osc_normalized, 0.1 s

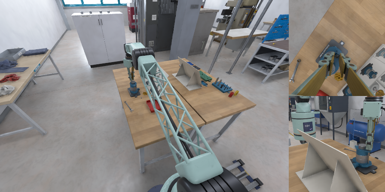R 1130 -48 162, 0 0 -100, 50 -87 0, 18. Camera 59 182 858, 70 -25 -66, -34 -94 0

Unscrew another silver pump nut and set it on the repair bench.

[0.001, -0.001, -0.015, 0.000, 0.002, -0.004, 0.80]
